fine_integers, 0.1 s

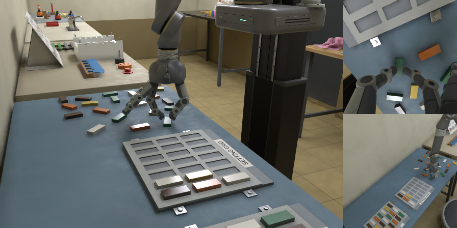R 451 96 37, 2 -1 -100, 85 -53 2, 14, tips 0 -19 176, 30 125 157, 0 18 178, -30 125 157. Base. Camera 900 965 419, -44 -82 -37, -88 47 0
45050,9553,3668,27340,15079,105,1359,0,-1920,17584,3034,12460,15699,0,1769,17778,-3035,12458,15701,0,0,0

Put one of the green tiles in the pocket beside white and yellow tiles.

45059,9561,3158,27326,15092,144,584,0,-1420,17584,3034,12430,15679,0,1369,17778,-3034,12429,15680,13,0,-4
